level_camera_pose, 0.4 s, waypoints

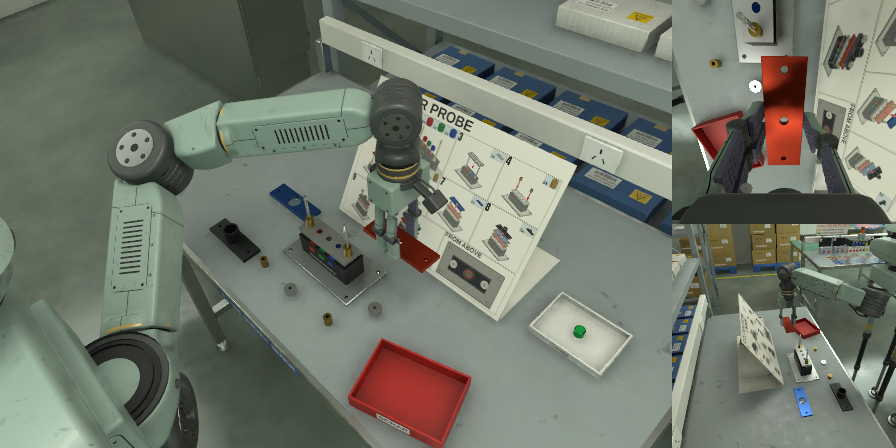R 32 656 592, -1 100 0, 75 1 66, 44. Base. Camera 820, -8 72 69, 99 11 0
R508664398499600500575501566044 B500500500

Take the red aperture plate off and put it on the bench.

R514687394500600500575500566038
